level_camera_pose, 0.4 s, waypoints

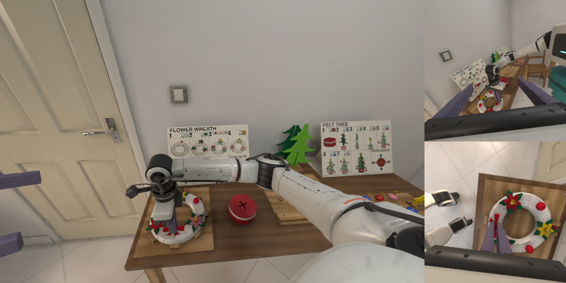R -134 512 297, 0 100 0, -7 0 100, 7. L -294 200 150, 76 28 58, 60 3 -80, 128. Base. Head -36 30. Camera 1364, 0 50 87, 100 0 0
R467628324500600500493500600007 L426550287576528558560503420128 B500500500 E500500

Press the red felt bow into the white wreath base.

R467630324500600500493500600000
